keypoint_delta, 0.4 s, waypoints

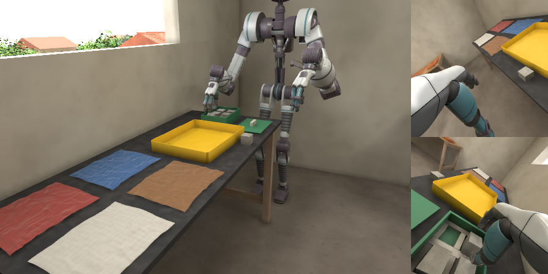R 28 462 1782, -3 100 -4, -46 -5 -89, 66, tips 22 15 153, 30 101 155, 6 101 155. L 453 351 1390, 0 100 0, 53 0 85, 119, tips 21 13 152, 30 -130 154, 6 -130 154. Base. Camera 565, -1 35 94, 100 3 0

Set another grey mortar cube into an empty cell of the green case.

R497501495504500507496499493t500495500i500505500m500504500 L500500500 B500500500
